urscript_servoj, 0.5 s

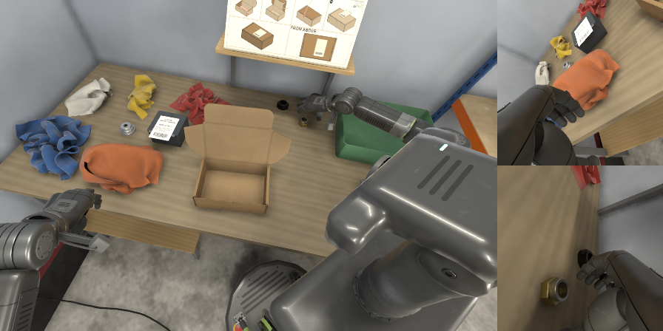R joints 70 74 -65 93 65 -44 -11, 578 -465 53, 25 -34 -91, 87 48 6, 70, tips 15 3 125, 21 87 125, 4 88 125, -13 88 122, -27 90 109. L joints 80 80 -56 110 83 -66 -9, 499 381 173, 18 19 -96, -82 57 -4, 56, tips 15 -11 124, 21 -82 125, 4 -82 125, -12 -83 121, -28 -85 109. Torso joints 197. Base. Camera 135 191 734, 44 -35 -83, -55 -83 6
servoj([1.2146, 1.2913, -1.1359, 1.6222, 1.1421, -0.7594, -0.2002]) # right
rq_move(70) # right
set_thumb([0.015, 0.003, 0.125]) # right
set_index([0.021, 0.087, 0.125]) # right
set_middle([0.004, 0.088, 0.125]) # right
set_ring([-0.013, 0.088, 0.122]) # right
set_little([-0.027, 0.090, 0.109]) # right
servoj([1.3918, 1.3927, -0.9744, 1.9271, 1.4449, -1.1459, -0.1539]) # left
rq_move(107) # left
set_thumb([0.015, -0.011, 0.124]) # left
set_index([0.021, -0.082, 0.125]) # left
set_middle([0.004, -0.082, 0.125]) # left
set_ring([-0.012, -0.083, 0.121]) # left
set_little([-0.028, -0.085, 0.109]) # left
set_torso([0.197])
set_base([0.000, 0.000, 0.0000])

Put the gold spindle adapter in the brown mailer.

servoj([1.1985, 1.2567, -1.2026, 1.6090, 1.0803, -0.6950, -0.1378]) # right
rq_move(172) # right
set_thumb([0.015, 0.022, 0.124]) # right
set_index([0.021, 0.067, 0.125]) # right
set_middle([0.004, 0.066, 0.125]) # right
set_ring([-0.013, 0.066, 0.122]) # right
set_little([-0.027, 0.068, 0.109]) # right
servoj([1.3927, 1.3925, -0.9739, 1.9269, 1.4455, -1.1470, -0.1540]) # left
rq_move(106) # left
set_thumb([0.015, -0.012, 0.124]) # left
set_index([0.021, -0.081, 0.125]) # left
set_middle([0.004, -0.081, 0.125]) # left
set_base([0.000, 0.000, -0.0001])
